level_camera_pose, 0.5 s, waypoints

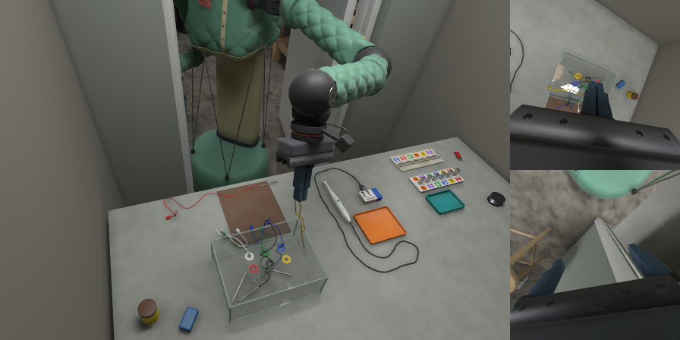R -343 1004 1344, 4 99 -16, 97 -8 -22, 110. L 128 528 439, 0 90 -44, -87 -22 -44, 1. Camera 1678, 5 72 69, 100 -6 0
R414751586504599484597492478110 L532632360500590456413478456001

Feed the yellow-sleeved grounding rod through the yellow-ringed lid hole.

L532632358500590455413478456003
